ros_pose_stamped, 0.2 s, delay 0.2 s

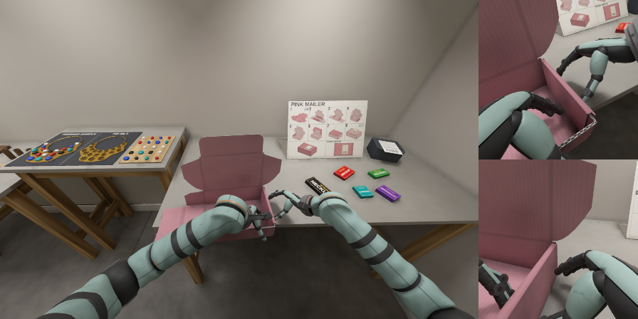R 518 -135 43, -4 70 -71, 100 4 -2, 78, tips 15 -7 102, 19 77 107, 3 90 105. L 443 -84 44, -22 -50 -84, -97 0 25, 77, tips 13 6 103, 21 -77 107, 4 -89 105. Base. Camera 172 -4 544, 78 -2 -62, -2 -100 0
right_pose: {position: {x: 0.5184, y: -0.1347, z: 0.0432}, orientation: {x: -0.644, y: -0.663, z: -0.258, w: 0.281}}
right_gripper: {position: 0.0784}
right_thumb: {thumb_x: 0.0155, thumb_y: -0.0073, thumb_z: 0.1024}
right_index: {index_x: 0.0186, index_y: 0.0775, index_z: 0.1066}
right_middle: {middle_x: 0.0032, middle_y: 0.0899, middle_z: 0.1052}
left_pose: {position: {x: 0.4432, y: -0.0844, z: 0.0440}, orientation: {x: 0.700, y: -0.655, z: 0.097, w: 0.268}}
left_gripper: {position: 0.0765}
left_thumb: {thumb_x: 0.0135, thumb_y: 0.0061, thumb_z: 0.1028}
left_index: {index_x: 0.0209, index_y: -0.0767, index_z: 0.1074}
left_middle: {middle_x: 0.0038, middle_y: -0.0893, middle_z: 0.1053}
base: {forward: 0.0000, left: 0.0000, turn_left: 0.000}

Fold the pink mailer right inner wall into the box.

right_pose: {position: {x: 0.5240, y: -0.1211, z: 0.1008}, orientation: {x: -0.611, y: -0.693, z: -0.270, w: 0.271}}
right_gripper: {position: 0.0806}
right_thumb: {thumb_x: 0.0130, thumb_y: -0.0106, thumb_z: 0.1030}
right_index: {index_x: 0.0176, index_y: 0.0884, index_z: 0.1047}
right_middle: {middle_x: 0.0031, middle_y: 0.0897, middle_z: 0.1052}
left_pose: {position: {x: 0.4349, y: -0.0185, z: 0.1117}, orientation: {x: 0.695, y: -0.654, z: 0.129, w: 0.270}}
left_gripper: {position: 0.0806}
left_thumb: {thumb_x: 0.0126, thumb_y: 0.0101, thumb_z: 0.1028}
left_index: {index_x: 0.0185, index_y: -0.0887, index_z: 0.1042}
left_middle: {middle_x: 0.0038, middle_y: -0.0890, middle_z: 0.1058}
